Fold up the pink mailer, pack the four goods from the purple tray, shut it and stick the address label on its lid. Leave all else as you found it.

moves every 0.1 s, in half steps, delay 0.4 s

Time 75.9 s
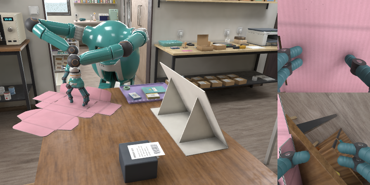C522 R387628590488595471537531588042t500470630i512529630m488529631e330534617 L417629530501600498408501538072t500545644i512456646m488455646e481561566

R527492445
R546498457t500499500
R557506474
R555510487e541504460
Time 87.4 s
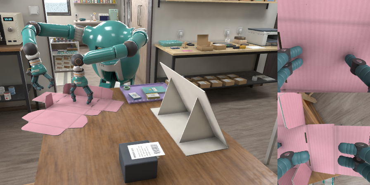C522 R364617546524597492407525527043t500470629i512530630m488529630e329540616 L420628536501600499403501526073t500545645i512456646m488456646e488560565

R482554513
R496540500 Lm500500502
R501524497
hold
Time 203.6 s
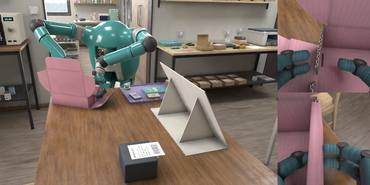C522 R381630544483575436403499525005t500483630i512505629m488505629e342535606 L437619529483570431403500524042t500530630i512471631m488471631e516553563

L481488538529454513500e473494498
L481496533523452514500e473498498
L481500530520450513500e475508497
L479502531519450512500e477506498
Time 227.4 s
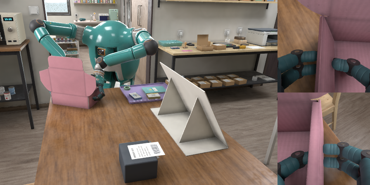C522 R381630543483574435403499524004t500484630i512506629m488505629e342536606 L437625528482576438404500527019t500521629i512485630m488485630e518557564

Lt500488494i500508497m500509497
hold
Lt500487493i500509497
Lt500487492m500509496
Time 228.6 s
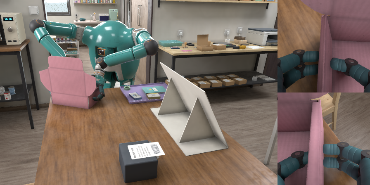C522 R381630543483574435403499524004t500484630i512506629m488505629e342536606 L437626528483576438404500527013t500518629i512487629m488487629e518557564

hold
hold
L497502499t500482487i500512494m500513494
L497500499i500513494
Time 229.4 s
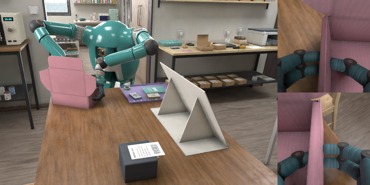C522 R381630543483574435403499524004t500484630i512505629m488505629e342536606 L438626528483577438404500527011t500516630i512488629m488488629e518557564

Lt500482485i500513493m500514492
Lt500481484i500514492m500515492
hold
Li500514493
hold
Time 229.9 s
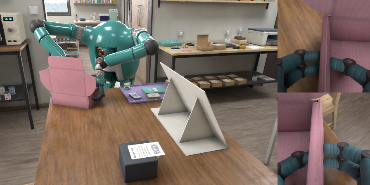C522 R381630543483574435403499524004t500484630i512505629m488505629e342536606 L438625528483577438404500527010t500516630i512489630m488489630e518557564

L495506496496502500500
L495510496493502500500
R494528501 L497514495493500500500
L497518495493500500500
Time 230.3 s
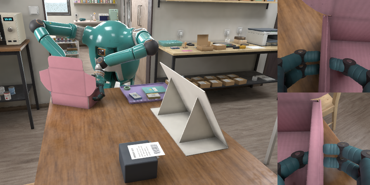C522 R381630543483574435403499524004t500484630i512505629m488505629e342536606 L438625528483577438404500527009t500515630i512489630m488489630e518557564

L499522494494500499500
L497522495
L497522495499500498500t500484488i500513494m500513495
hold
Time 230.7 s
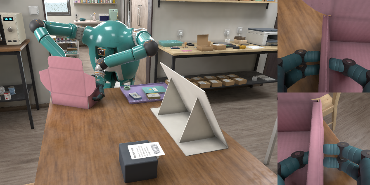C522 R380630543483574435403499524004t500484630i512506629m488505629e342536606 L438626528483574435404502527008t500515629i512489630m488489629e518558564

hold
Lt500488493i500512494m500512494
Lt500490495i500510496m500510496
Lt500492496i500508497m500509497
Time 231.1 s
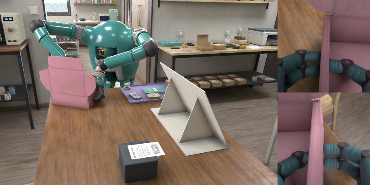C522 R380630543483574435403499525004t500484630i512506629m488505629e342536605 L438627527483571432404503527004t500511626i512490629m488490628e518560564

Lt500493496i500507497m500508497
L496520498t500494497i500506498m500507498
L499524498m500506498
L499526498t500495498i500505498
L499528498
L499530498t500496499m500505499
L499532498i500505499
L501532497
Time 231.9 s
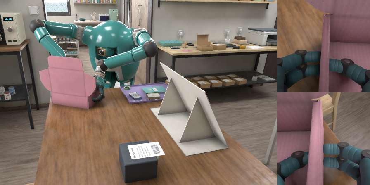C522 R380630543483574435403499525004t500484630i512506629m488505629e342536605 L438627527483571432404503527005t500512627i512490629m488490629e518560564

hold
L501530497
hold
L501530497497500499500
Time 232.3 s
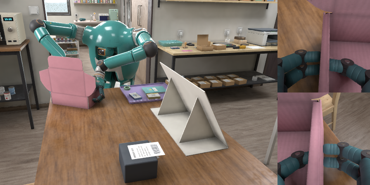C522 R380630543483574435403499525004t500484630i512506629m488505629e342536605 L438628527483572433404503527005t500512627i512490629m488490629e517560564

hold
hold
hold
hold
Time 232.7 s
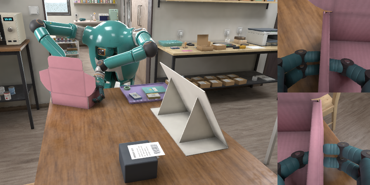C522 R380630543483574435403499525004t500484630i512506629m488505629e342536605 L438628527483573433404503527005t500511627i512490629m488490629e517560564

hold
hold
hold
hold
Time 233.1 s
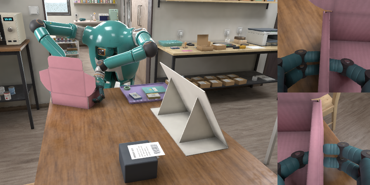C522 R380630543483574435403499525004t500484630i512506629m488505629e342536605 L438628527483573433404503527005t500511627i512490629m488490629e517560564

hold
hold
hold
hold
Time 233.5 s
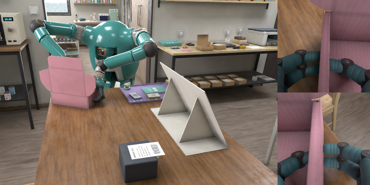C522 R380630543483574435403499525004t500484630i512506629m488505629e342536605 L438628527483573433404503527005t500512627i512490629m488490629e517560564

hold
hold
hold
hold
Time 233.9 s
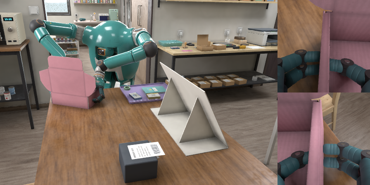C522 R380630543483574435403499525004t500484630i512506629m488505629e342536605 L438628527483573433404503527005t500512627i512490629m488490629e517560564

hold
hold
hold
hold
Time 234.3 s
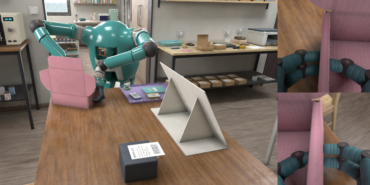C522 R380630543483574435403499525004t500484630i512506629m488505629e342536605 L438628527484573433404503527005t500512627i512490629m488490629e517560564

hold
L501530497
L502532499
R494528501 L503536498
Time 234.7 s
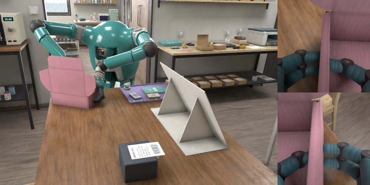C522 R380630543483574435403499525004t500484630i512506629m488505629e342536605 L438628527484573433404503527005t500512627i512490629m488490629e517560564

L503538498
hold
hold
hold
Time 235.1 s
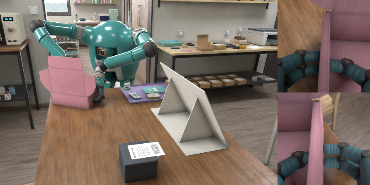C522 R380630543483574435403499525004t500484630i512506629m488505629e342536605 L438628527484573433404503527005t500512627i512490629m488490629e517560564

R496520500493502507500t500516490i500490494m500490494 L502524499t500494497i500507497m500508497
R498514501496502505500t500515491m500491495 L502514499497500499500i500508496m500508496
R498508501495502503500t500514491i500491495e506504491 L500506500t500492496i500509496m500509496
R500504500495500503500m500492495 L500500500497500502500m500509496
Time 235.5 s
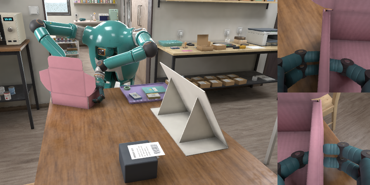C522 R380630543483574435403499525004t500484630i512506629m488505629e342536605 L438628527484573434404503527005t500512627i512490629m488490630e517560564

R504502500 L504500502
R510504501495498503500t500513492 L510500505498498501500t500491495
R519504500497496502500i500492495 L520502509498496501500t500494497i500506497m500506497
R526504500497496502500 L528502511498496501500
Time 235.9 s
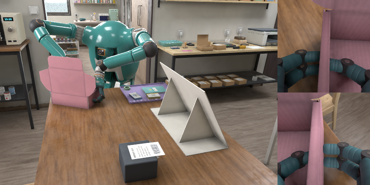C522 R380630544483575436403499525004t500484630i512506629m488505630e342535606 L438628527484574435404503527005t500512627i512490629m488490630e517560564

R532504502497494502500 L533502512500494500500e521494503
R534506502497494502500 L537504515500492500500e524492504
R536506501498494504500 L538502516499492498500
R538506500498492504500 L540502515499492498500
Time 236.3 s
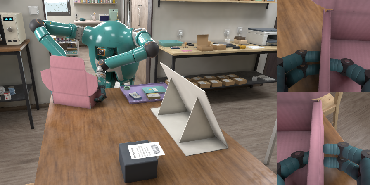C522 R383630544484574435403499522005t500484630i512506630m488505630e343535605 L441628529485573434403502525004t500512628i512490630m488490630e519560564

R535506500498494501500 L537504515500494500500
R532506502498496501500 L533502512500494500500
R524506501497496502500 L524502509500494500500
R517506501 L518502506
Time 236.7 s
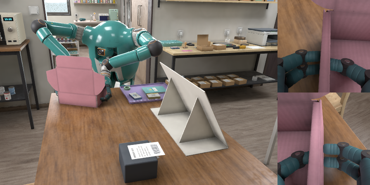C522 R390630544488574434401499517005t500484630i512506630m488505630e346536602 L449628532489573433402503520005t500512628i512490630m488490630e525559565

Re515502491 L509502504
hold
L500502500
Lt500493496
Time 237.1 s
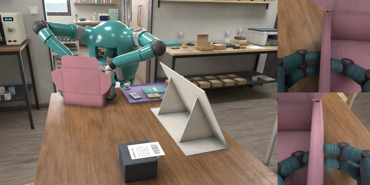C522 R397630544491574434401499513005t500484630i512506630m488505630e349536600 L455628535491573432401503516005t500512628i512490630m488490630e530559567

Lt500494496
hold
hold
L501502502
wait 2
R504500500498504501500t500510495i500494497m500494497 L499496503503500501500t500495497i500505498m500505497
R509496499500508500500t500503498i500498499m500498499 L499492506505500504500t500498499i500502499m500502499
R508496497t500499500i500501500m500501500 L498492504t500501500i500499500m500499500
R505498497498504501500t500498500i500502500m500502500 Lt500502500i500498500m500498500
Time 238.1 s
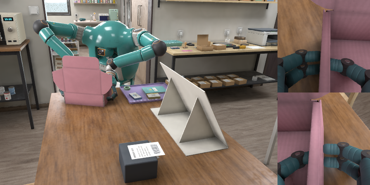C522 R397630544491574434401499512005t500484630i512506630m488505630e351536600 L456628535491573432401503515005t500512628i512490630m488491630e531559567

Rt500497500i500503500m500503500 Lt500504500i500497500m500498500
R502498499500502500500t500496500i500504500m500504500 L496496500502500499500t500505500i500497499m500497499
R503486505507502500500t500489500i500515500m500516500 L499486503511500498500t500512501i500488499m500487499
R502470511516502499500t500485499i500520500m500520500 L501472506521500499500t500514501i500481499m500481498
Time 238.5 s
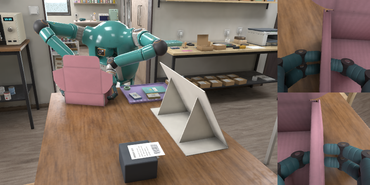C522 R398630544490575435401500515006t500483630i512506630m488506630e352535599 L457627536491575434401501515006t500512628i512489631m488489631e532558567

R504446518524502497500t500491499i500517501 L503452512528500497500i500485500m500485499
R504428526530500495500 L504432521532500494500i500493500m500493499e506436506
R506414532532500494500 L505418527532500494500t500503500m500499500
R507414531532500494500t500501500 L505418527530500495500
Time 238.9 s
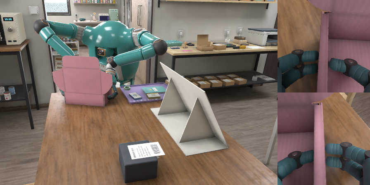C522 R398629544489577437401500516017t500478630i512512630m488512630e352534599 L456626536491577437401501516018t500518628i512484630m488484631e532556567

R505446520521500496500e499458524 L504448518520500497500
R501480506
hold
hold
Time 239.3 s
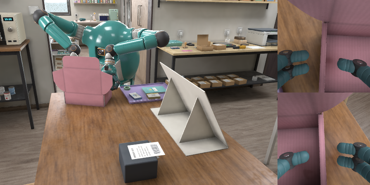C522 R399617549491587451401499516042t500469629i512528631m488528630e351519606 L457614540492588453401500515042t500529629i512470630m488470630e534544569

L498500501 B500499501
B497495510
R500500500 B492489522
B490486529
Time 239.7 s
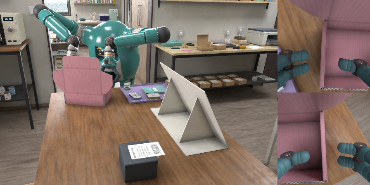C522 R400607553493592462401499517042t500470629i512529631m488529630e351514609 L457605544494593463401499516043t500530629i512470630m488470630e535540570

B492489523
hold
hold
hold
